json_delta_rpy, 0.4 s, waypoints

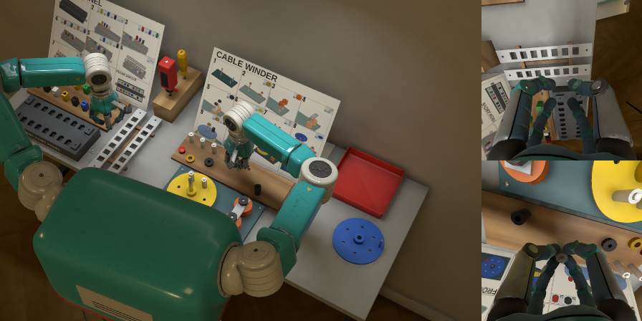R 476 -57 89, -1 0 -100, 62 79 -1, 11, tips 0 -12 122, 12 0 122, 0 12 122, -13 0 122. L 409 326 185, -1 0 -100, -84 -54 1, 28, tips 0 21 123, 21 0 123, 0 -21 123, -21 0 123. Base. Camera -544 -460 1675, 53 21 -82, 37 -93 1

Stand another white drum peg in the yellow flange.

{"right": {"position": {"x": -97.3, "y": 46.5, "z": 24.7}, "rotation": {"roll": -0.1, "pitch": 0.2, "yaw": 0.0}, "grip": 0.00, "thumb": {"thumb_x": 0.0, "thumb_y": 7.2, "thumb_z": -3.3}, "index": {"index_x": -10.3, "index_y": 0.0, "index_z": -6.0}, "middle": {"middle_x": 0.0, "middle_y": -11.7, "middle_z": -6.1}, "ring": {"ring_x": 10.2, "ring_y": 0.0, "ring_z": -5.0}}, "left": {"position": {"x": -0.2, "y": 0.0, "z": 0.0}, "thumb": {"thumb_x": 0.0, "thumb_y": -0.7, "thumb_z": 0.2}, "index": {"index_x": 0.3, "index_y": 0.0, "index_z": 0.1}, "middle": {"middle_x": 0.0, "middle_y": -0.3, "middle_z": 0.1}, "ring": {"ring_x": -0.3, "ring_y": 0.0, "ring_z": 0.1}}}
